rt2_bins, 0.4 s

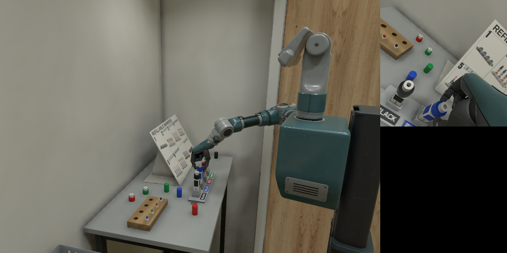R 503 -221 116, -1 0 -100, 97 26 -1, 16, tips 14 24 124, 16 66 125, 7 45 66, -10 42 58, -22 41 53. Base. Camera 1 799 617, 46 -85 -26, -88 -48 1

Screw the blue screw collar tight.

0 128 128 128 128 128 128 245 119 137 128 137 120 128 128 128 130 128 128 129 129 128 130 128 128 128
